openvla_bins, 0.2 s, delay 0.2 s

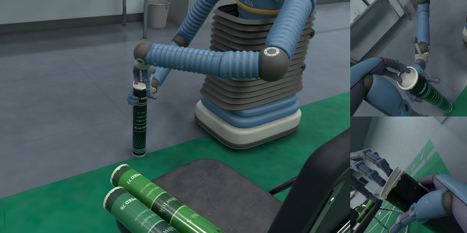R -138 -85 1609, 39 35 -85, -92 16 -35, 69, tips 12 -1 143, 22 84 142, 6 82 142, -10 80 138. L -133 -129 1542, 1 82 58, 31 55 -78, 113, tips 14 12 141, 23 -107 143, 6 -124 142, -11 -98 138. Camera 1080, 7 -86 -50

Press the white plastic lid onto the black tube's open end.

128 128 128 128 128 128 119 128 128 128 128 128 128 128 128 128 128 128 128 128 130 130 128 126 126 247 128 128 128 128 128 128 128 128 128 128 128 128
